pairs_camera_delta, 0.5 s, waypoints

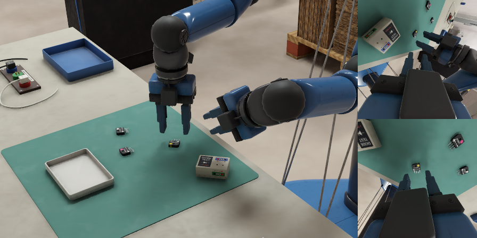R -9 17 1337, 4 86 51, -98 -6 19, 42. L 74 6 1237, -49 17 86, -42 -91 -6, 23. Camera 739, -4 -86 -51

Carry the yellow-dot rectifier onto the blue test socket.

R: position x=+3 y=+24 z=+14 rotation rx=+0.5 ry=+0.0 rz=+0.0 | L: position x=+0 y=+1 z=+0
